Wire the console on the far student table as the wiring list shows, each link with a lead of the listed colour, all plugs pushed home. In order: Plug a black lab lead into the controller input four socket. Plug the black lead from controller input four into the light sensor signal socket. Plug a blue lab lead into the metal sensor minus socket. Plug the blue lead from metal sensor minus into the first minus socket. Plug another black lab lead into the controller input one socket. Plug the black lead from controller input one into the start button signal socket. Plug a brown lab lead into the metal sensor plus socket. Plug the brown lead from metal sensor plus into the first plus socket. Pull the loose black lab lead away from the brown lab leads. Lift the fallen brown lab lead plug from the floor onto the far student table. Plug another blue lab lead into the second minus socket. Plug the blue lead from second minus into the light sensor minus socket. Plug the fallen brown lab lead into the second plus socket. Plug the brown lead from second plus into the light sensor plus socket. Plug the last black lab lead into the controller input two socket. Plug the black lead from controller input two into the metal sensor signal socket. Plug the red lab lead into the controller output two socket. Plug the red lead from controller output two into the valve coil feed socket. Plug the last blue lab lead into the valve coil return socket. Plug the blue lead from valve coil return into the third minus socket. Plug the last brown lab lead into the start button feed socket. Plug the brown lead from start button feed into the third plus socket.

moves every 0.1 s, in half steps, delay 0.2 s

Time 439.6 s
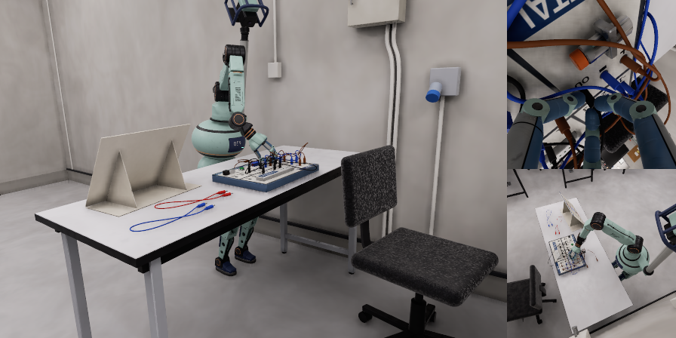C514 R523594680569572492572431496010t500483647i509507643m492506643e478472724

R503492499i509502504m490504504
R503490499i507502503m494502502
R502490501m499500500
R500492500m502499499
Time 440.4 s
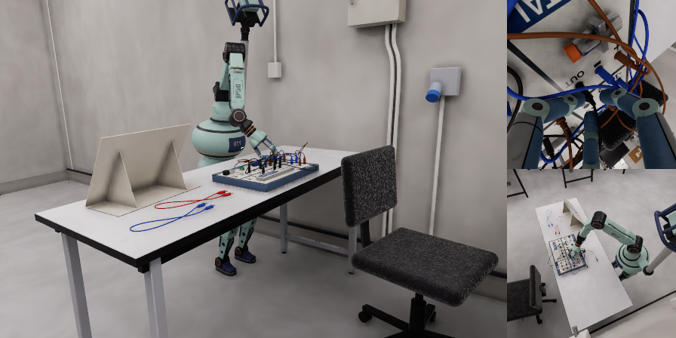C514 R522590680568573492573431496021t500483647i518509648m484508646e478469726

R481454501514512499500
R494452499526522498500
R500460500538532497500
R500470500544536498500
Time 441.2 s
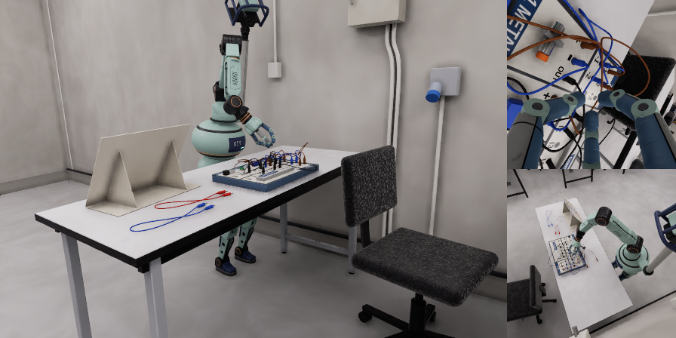C514 R518574680568573498561441447019t500483647i515509647m485509647e474459732

R516482504547538505500
R521486507547536505500
R523490508548536507500
R523494508549536510500
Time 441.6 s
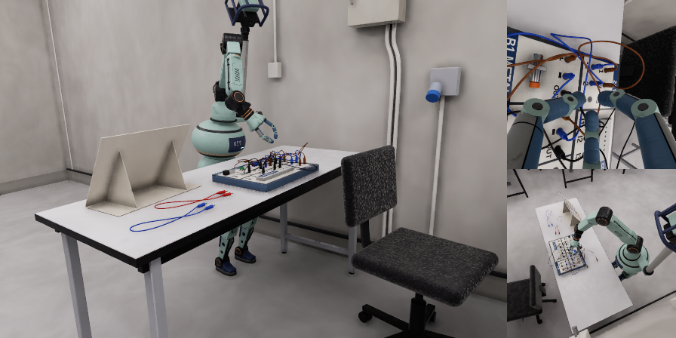C514 R521570681567574504542466416019t500483647i515509647m485509647e475457734

R525496509548536512500
R525498509545534513500
R525500509544536514500
R525502509545536517500
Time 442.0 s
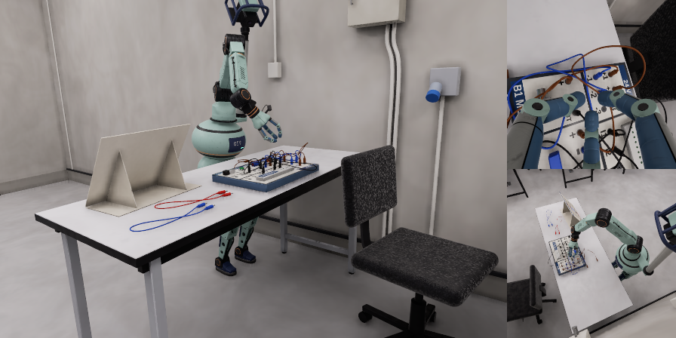C514 R527568683564575514519502402019t500483647i515509647m485509647e478458734

R525502509543536521500
R525502509542538522500
R527502509542538524500
R525502509540538523500
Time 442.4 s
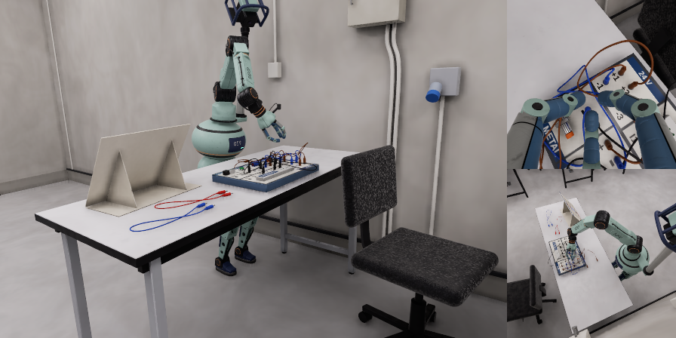C514 R532569685559578523490535407019t500483647i515509647m485509647e481460733

R525502509536538526500
R525502509537538528500
R527502509534540529500
R523504508530538529500
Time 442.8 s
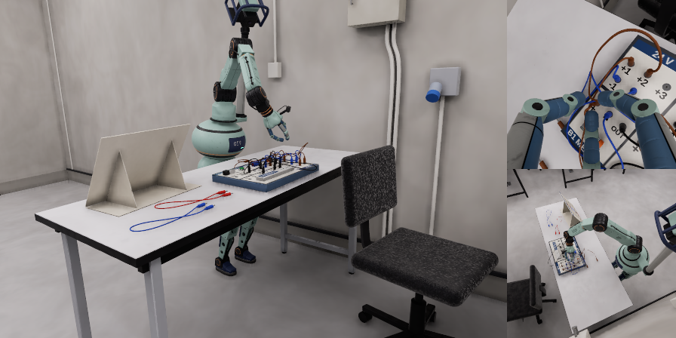C514 R537569688552580530457555428019t500483647i515509647m485509647e486463733

R513502505518522518500
R504500502506508505500
hold
R500500500
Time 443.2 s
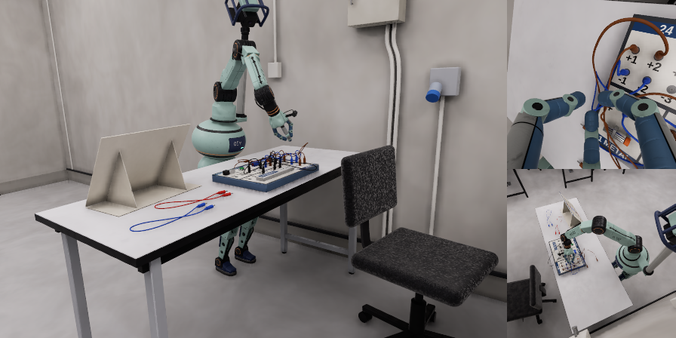C514 R541570689545582535435557450019t500483647i515509647m485509647e490466732

R500500500500500500500
B500499500
R500500500 B500496500
B500494500
B500491500
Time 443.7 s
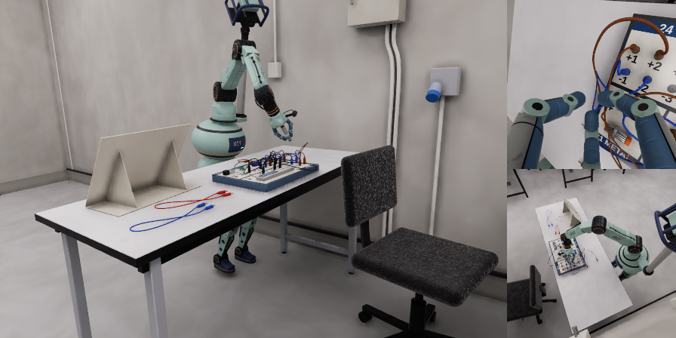C514 R541570689546582535435557451019t500483647i515509647m485509647e490465732

B501488500
B501486500
B501484500
B501481500
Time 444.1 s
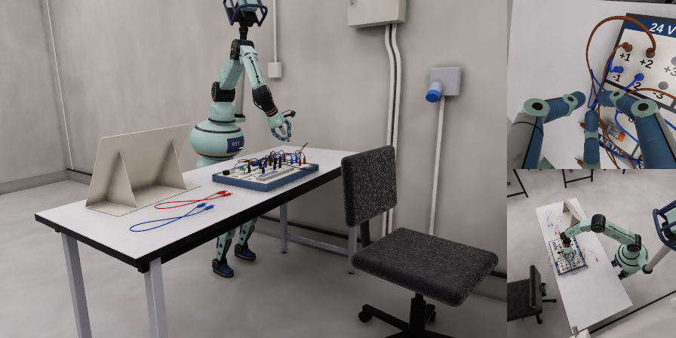C514 R538570686546582535435557450019t500483647i515509647m485509647e487466729

B501479500
B502477499
B502475499
B502473500
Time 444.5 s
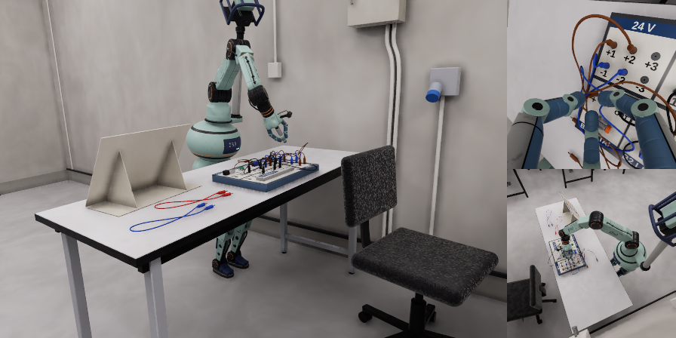C514 R533570679546582535435557451019t500483647i515509647m485509647e483466723

B502471500
B502469500
B502468500
B502466500
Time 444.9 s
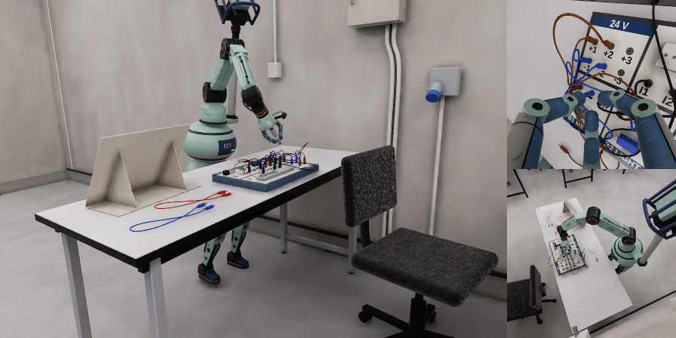C514 R527570670546582534435557451019t500483647i515509647m485509647e476466713

B502465499
B502463499
B503462500
B503461500
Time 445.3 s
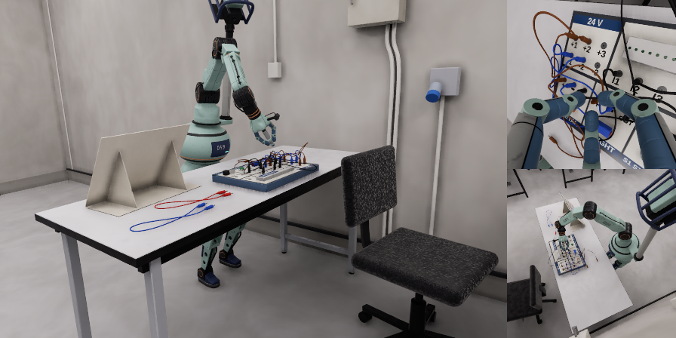C514 R517570656546582534435557451019t500483647i515509647m485509647e467466701

B503461500
B502461500
B502461499
B503461499
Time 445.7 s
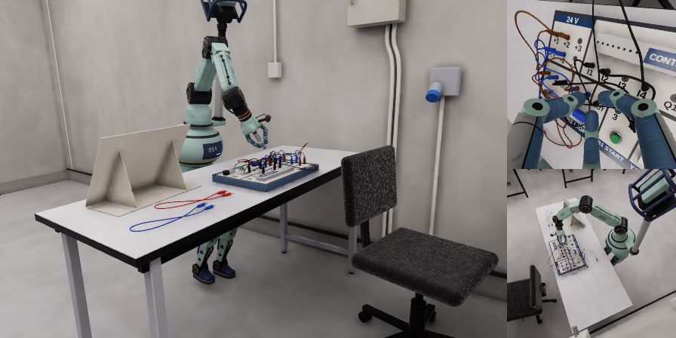C514 R508570642546582534435557451019t500483647i515509647m485509647e458466687

B503460500
B503459500
B503460500
B502461499
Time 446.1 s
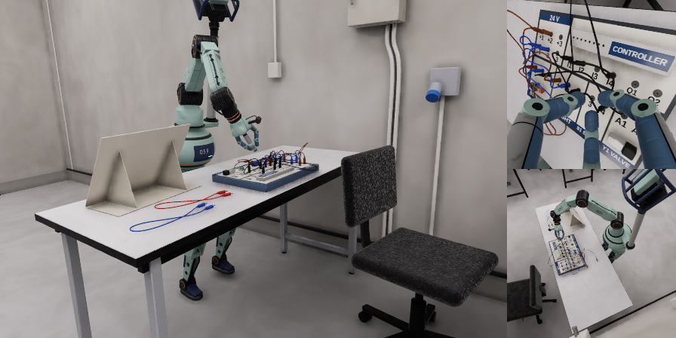C514 R497570628546582534434557451019t500483647i515509647m485509647e448466673

B502462499
B503463500
B503463500
B502464500
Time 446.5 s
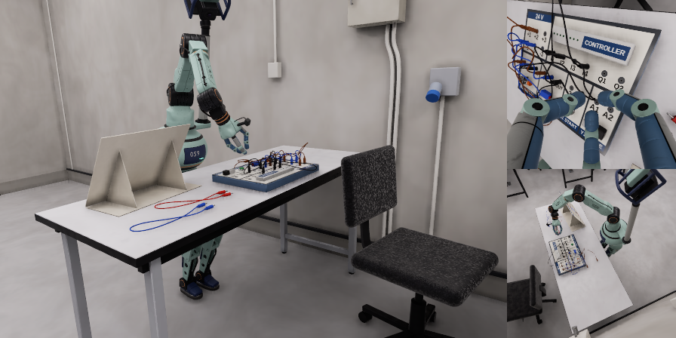C514 R487570614546582534434557451019t500483647i515509647m485509647e437466659

B502466500
B502467500
B502469499
B502470499
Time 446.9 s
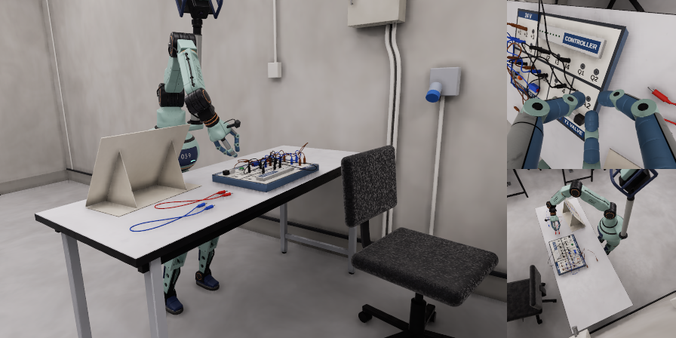C514 R478570602546582534434557451019t500483647i515509647m485509647e428466646

B502472500
B502474500
B502476500
B501479500
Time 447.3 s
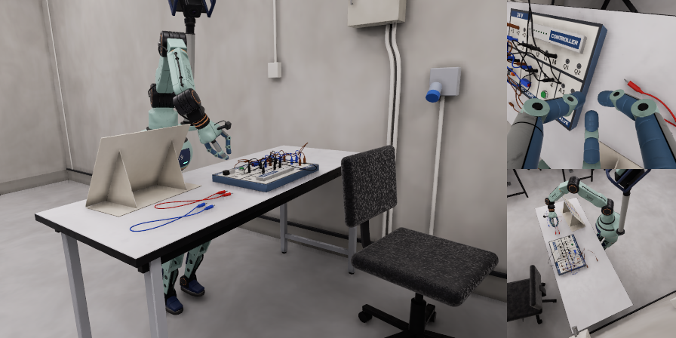C514 R471570592546582534434557451019t500483647i515509647m485509647e421466636

B501481500
B501483500
B501485500
B501487500
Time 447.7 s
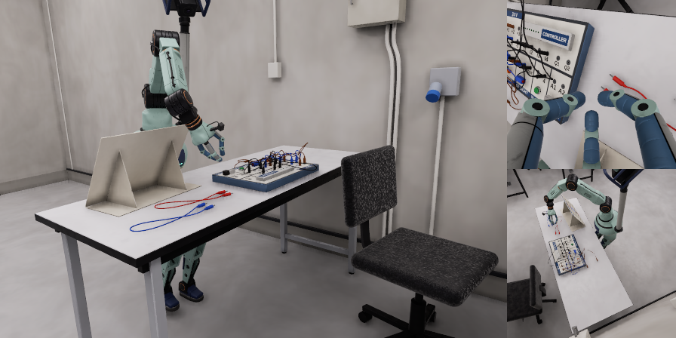C514 R465570584546582534434557451019t500483647i515509647m485509647e415466628

B501490500
B501493500
B500495500
hold
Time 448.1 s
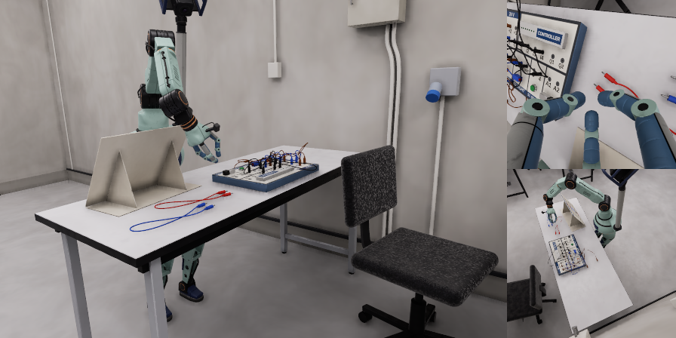C514 R462570579546582534434557451019t500483647i515509647m485509647e412466623

hold
hold
hold
hold
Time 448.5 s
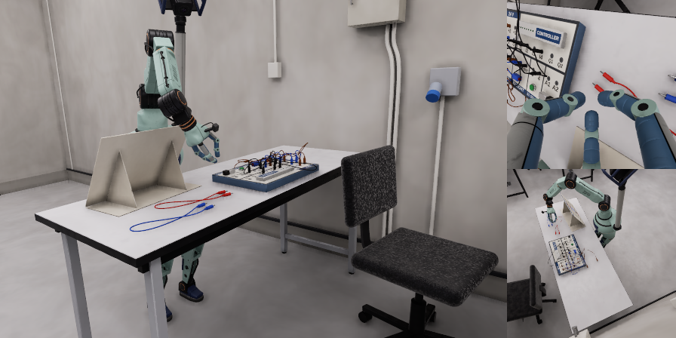C514 R462570579546582534434557451019t500483647i515509647m485509647e411466622

hold
R505536503
R509572505
R511588506
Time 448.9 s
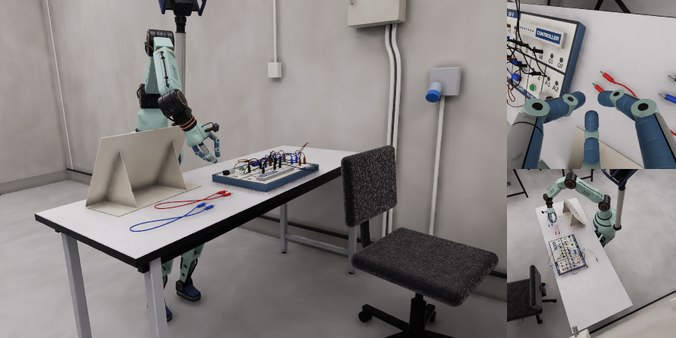C514 R462570579546582534434557451019t500483647i515509647m485509647e411466622

R511582506
R508568506
R504552505
R504530502
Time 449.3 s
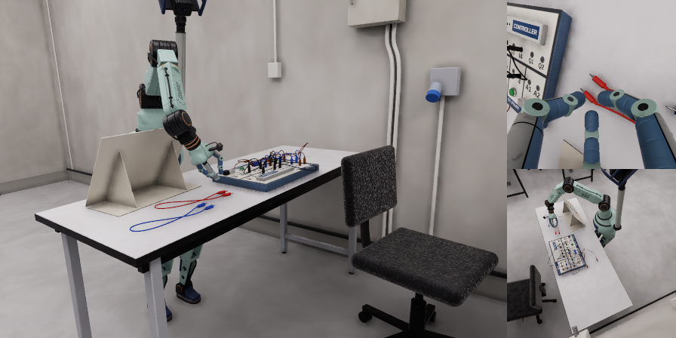C514 R464589580546582535434557451019t500483647i515509647m485509647e414476617

hold
hold
hold
R510528507
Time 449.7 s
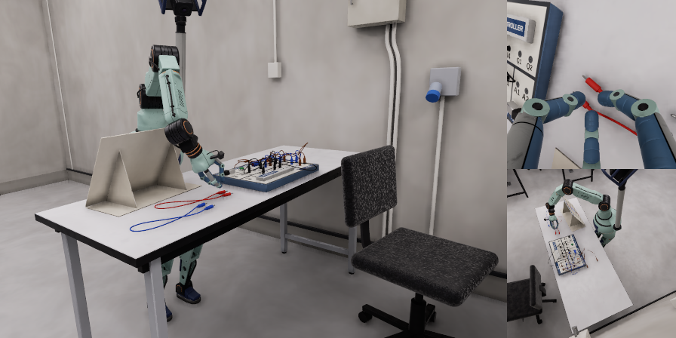C514 R465594580546582534434557451019t500483647i515509647m485509647e416481615

R519554516500502500500
R519554515
R510536507
R503526504
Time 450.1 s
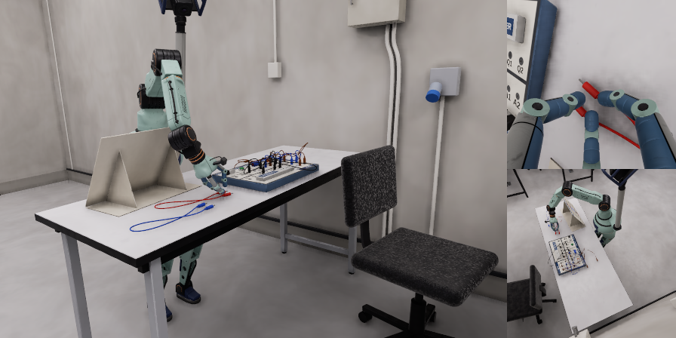C514 R468601582546582534434557452019t500483647i515509647m485509647e417484615

R501520503
hold
hold
Ri500504501m499503501
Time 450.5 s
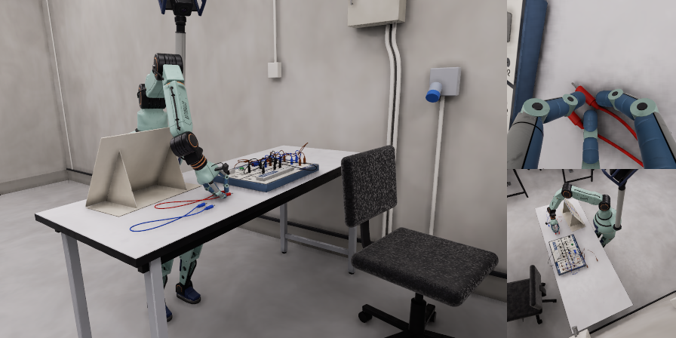C514 R468606583546582534434557452016t500483647i515506646m486506646e419488614

Rm499504501
Ri489497498m510496498
Ri482492489m518492489
R502506501i484493490m516492490
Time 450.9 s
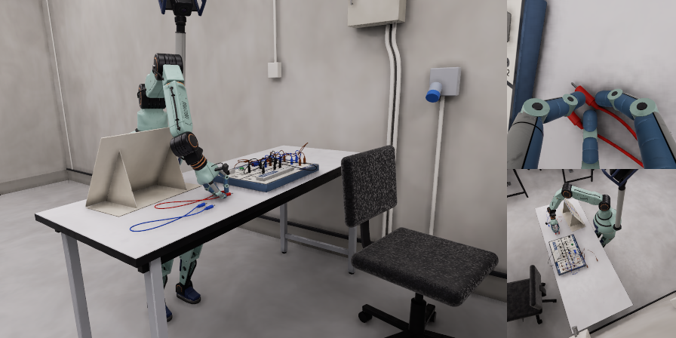C514 R468606583546582534434557452016t500483647i514506646m486506646e419488614

Ri488495491m512495491
Ri490499495m509499495
hold
Ri491500496m509500496
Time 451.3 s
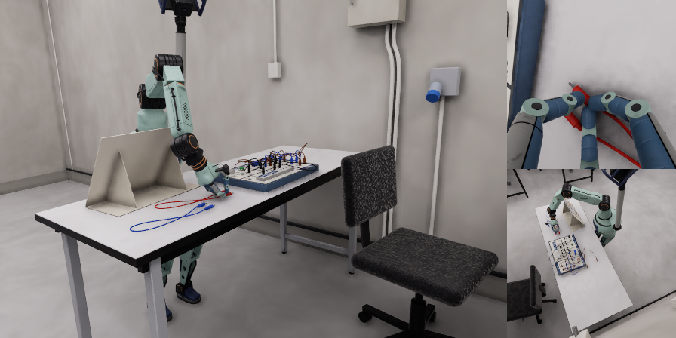C514 R468607583546582534434557452006t500482647i507500642m493500642e419489614

hold
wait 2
R500496500
R500490500
R500482500
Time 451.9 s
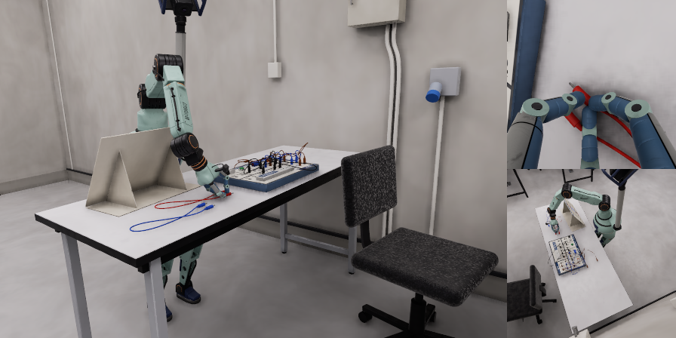C514 R468607583546582534434557452006t500482647i507501642m493501642e419489614

R500474500498498499500
R503460504494490495500
R505450507489478487500
R507450508481464479500
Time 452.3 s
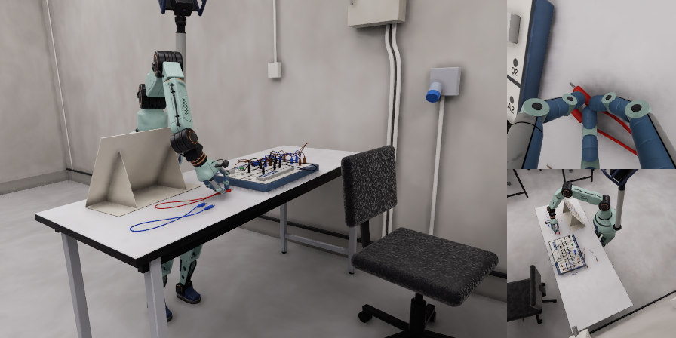C514 R468602583546582533435557450005t500483647i507502642m493502642e419486615

R505458507474456476500
R505460507473452475500
R505460507474452473500
R506462505472452472500
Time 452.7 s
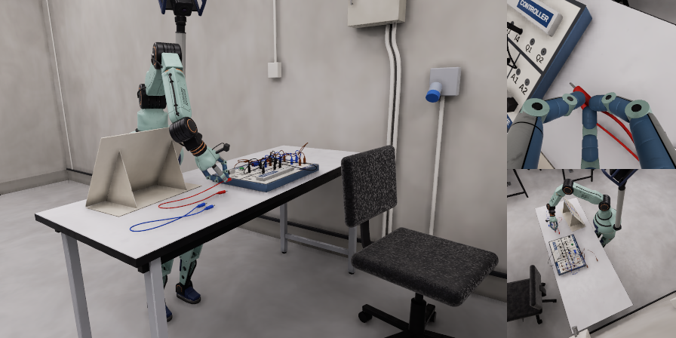C514 R470592585549580533461555426005t500483647i507502642m493502642e417478618

R506462505471454474500
R505462507471454474500
R506462510469454473500
R508464511469454473500
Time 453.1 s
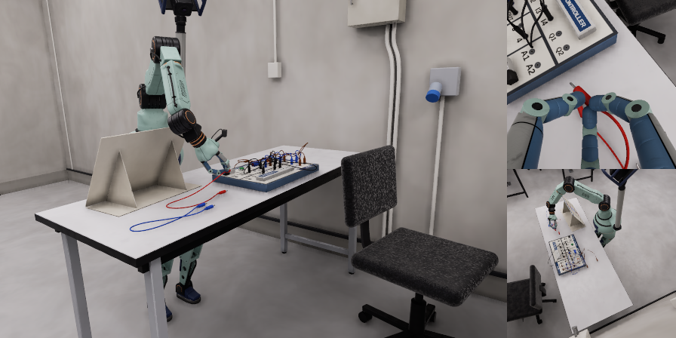C514 R471583586553578534501540408005t500483647i507502642m493502642e416472620

R511466513469452473500
R512470515471454474500
R516470517472454472500
R519472521470454471500
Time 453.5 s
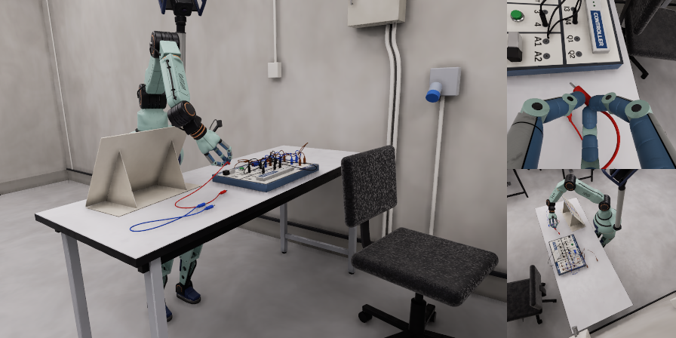C514 R473575589556575535539513409005t500483647i507502642m493502642e415467623

R519476521469454473500
R521480524469454473500
R523486525472454472500
R524490528473454470500
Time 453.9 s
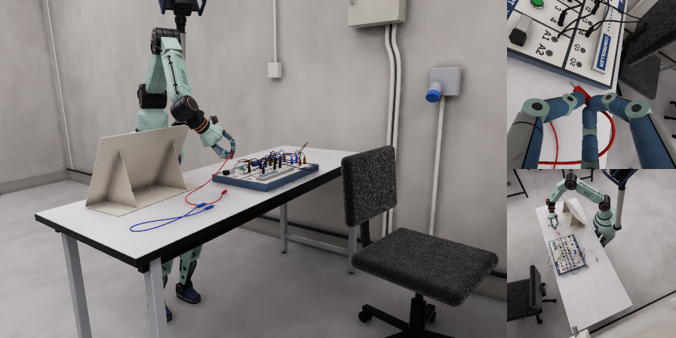C514 R477569593559572538567483428005t500483647i507502642m493502642e416464626

R524494528471454469500
R524496528471454469500
R524500528471454469500
R526504529473456470500
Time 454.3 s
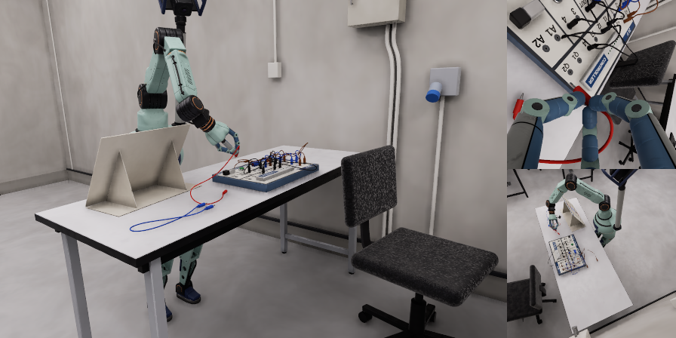C514 R482567599560568542579457456005t500483647i507502642m493502642e418463628

R526506529472456467500
R524508528472456467500
R525512526472458467500
R523520525473458466500
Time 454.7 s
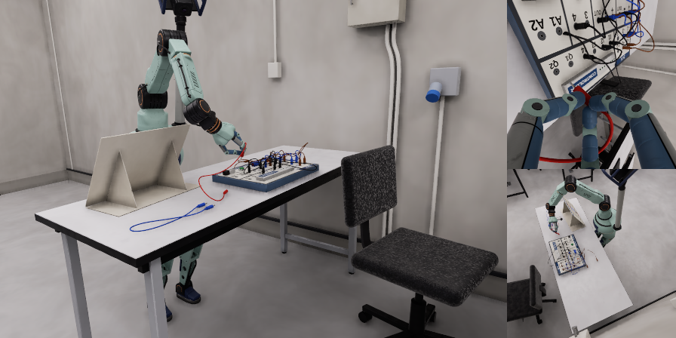C514 R488568606560564549573431500005t500483647i507502642m493502642e421465628

R518530523474460467500
R514546516480470474500
R509564509489484483500
R504564505495494493500
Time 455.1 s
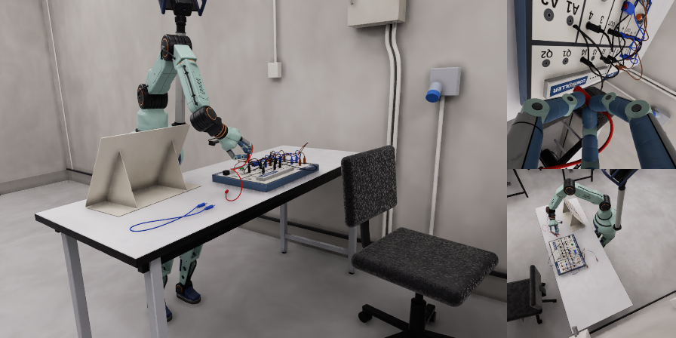C514 R493573611559560554549420535005t500483647i507502642m493502642e425470627

R501552503
R499530502
R498510499500500500500
hold
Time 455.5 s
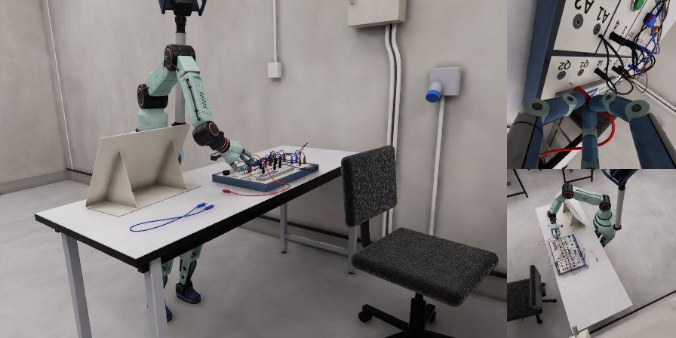C514 R494585612559559555543419540005t500483647i507502642m493502642e429480623

R500500500
hold
hold
hold
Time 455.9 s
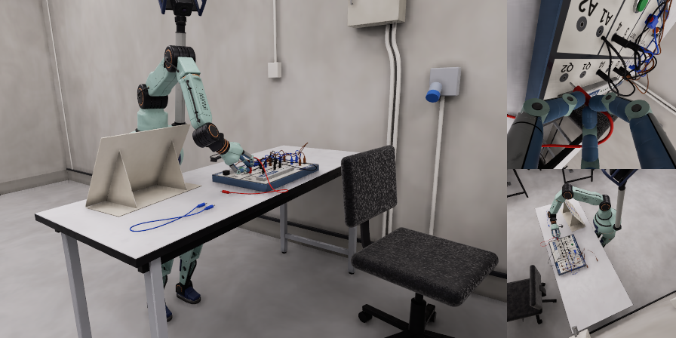C514 R494586612559559555543419540005t500483647i507502642m493502642e429481623

hold
hold
hold
R496506498499500497500
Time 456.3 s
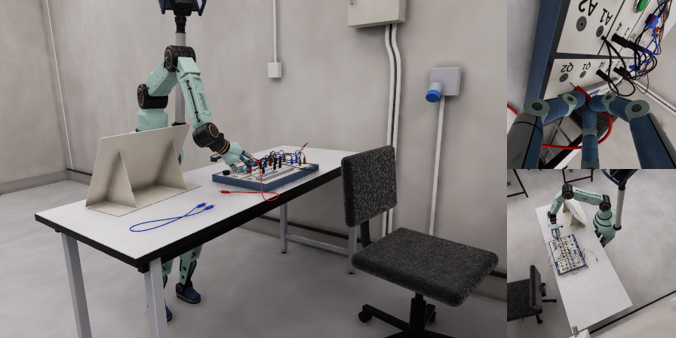C514 R494586612559559555543419540005t500483647i507502642m493502642e429481623

R495512497498500495500
R496512498500500496500
R498508499
R498508499
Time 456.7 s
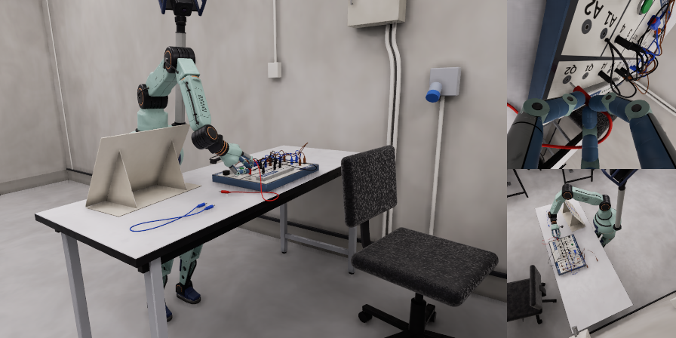C514 R493587612561558555541418540005t500483647i507502642m493502642e428482622

R500508500
R500508500
R500506500
hold
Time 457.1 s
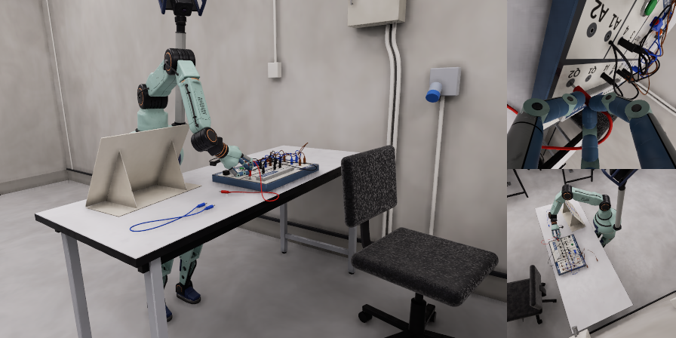C514 R493589612561557555541418540005t500483647i507502642m493502642e429483621

hold
R498504499
R498508499
R498510499495500506500
R500508500489500512500
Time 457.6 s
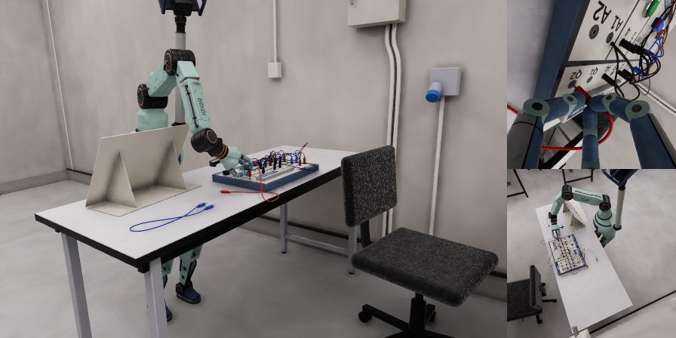C514 R493590612561557555541418540006t500483647i507503643m493503643e429484621

R502504501485500515500
R501504503485500515500
R501506503485500515500
R500508500485500515500
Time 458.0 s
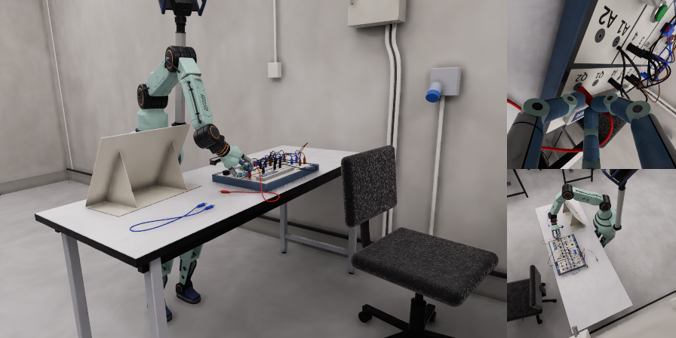C514 R492591612556566550547425546006t500483647i507504643m492504643e429481623

R500512500
R500516500497500505500i491494494m509494494
R500520500
R500522500
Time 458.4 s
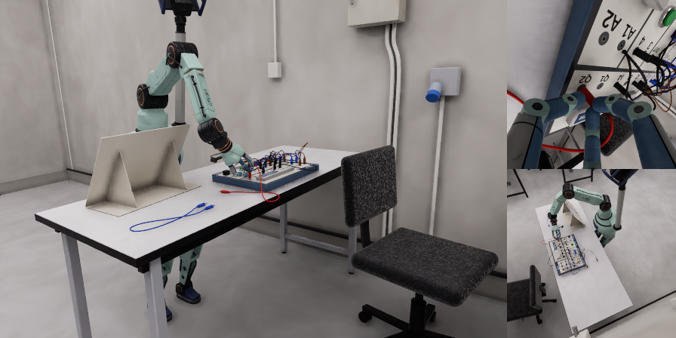C514 R492592611551573545552432551009t500483647i507506643m492506644e431477626

R502520501i491495495m510495495
R501522503
R501522503
hold
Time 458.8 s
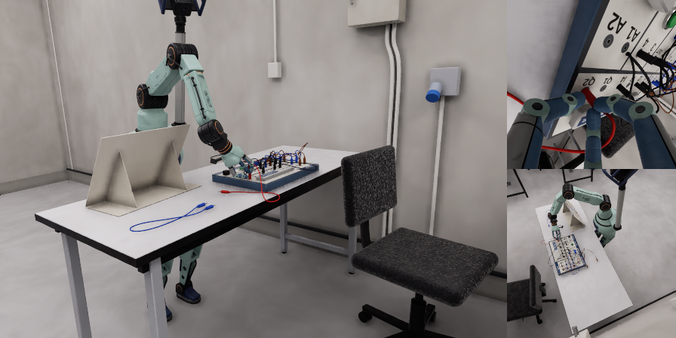C514 R492593611551573545553432551010t500483647i508508643m492508644e431478626

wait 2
R504510505i508500503m492500503
R504500505i509500503m491500503
R504494505i510500504m489500504
R503488504i506500502m493500502
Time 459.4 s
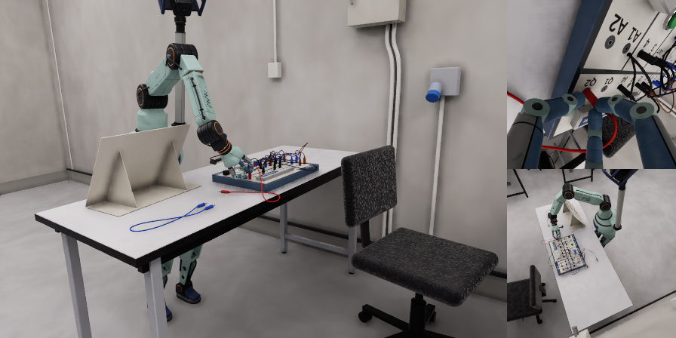C514 R492593611551573545553432551012t500483647i508509644m492509644e431478626

R499490502i501499500m499499500
R498492499i498499499m502500499
R496486495
R493480492
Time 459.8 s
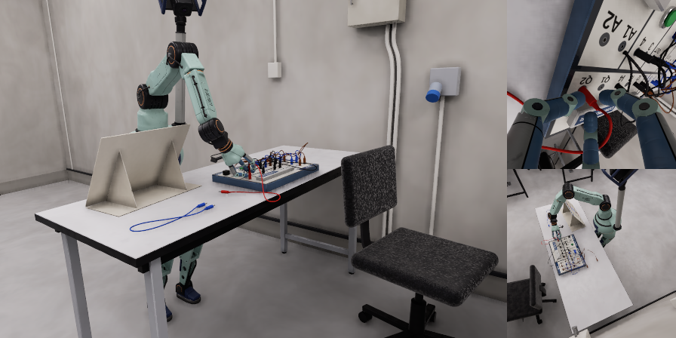C514 R492592612550574545553433551021t500483647i517509647m482509647e431477627

R485470485i499500500m501500500
R481460481
R487444486503502506500
R497432494509502514500
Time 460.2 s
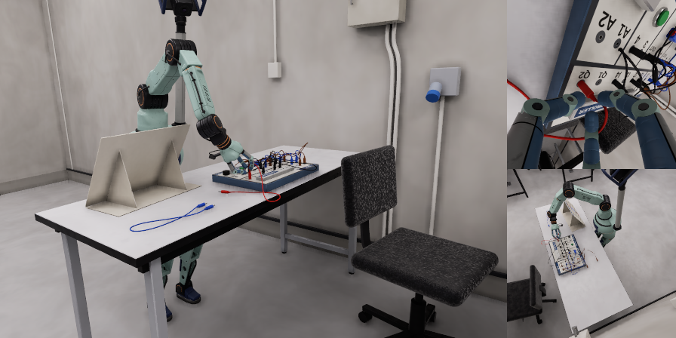C514 R490587610550574545553433552019t500483647i515508646m484509647e429474627

R501432494511504526500
R498444486512508538500
R494458472510514546500
R489472461508518549500
